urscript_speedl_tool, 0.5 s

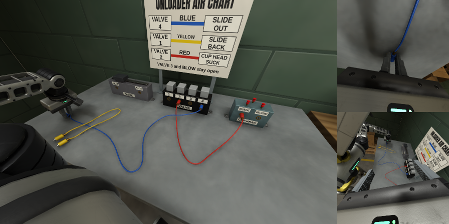R 255 -96 96, -76 45 46, 28 -41 87, 110. L -490 372 436, -32 93 15, -41 0 -91, 13. Base. Head 35 39. Camera 387, 0 63 77, 100 0 0

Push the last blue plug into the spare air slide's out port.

speedl(in_tool([0.000, 0.000, 0.000, 0.00, 0.00, 0.00]), a=5) # right
rq_move(0) # right
speedl(in_tool([-0.012, -0.002, -0.034, 0.03, 0.00, 0.08]), a=5) # left
rq_move(255) # left
set_base([0.000, 0.000, 0.000])
set_head([0.00, 0.00])
